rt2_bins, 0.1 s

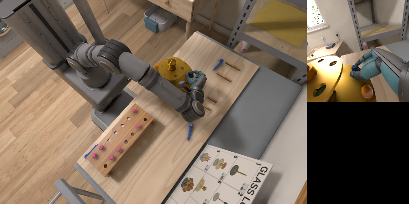R 445 245 136, -79 34 -50, 39 92 0, 10, tips 12 24 104, 12 56 105, 6 37 53. Base. Camera 619 -126 804, -30 24 -92, 76 64 -8

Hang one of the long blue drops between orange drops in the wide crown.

0 133 126 135 128 128 128 222 128 127 128 128 129 128 128 128 128 128 128 128
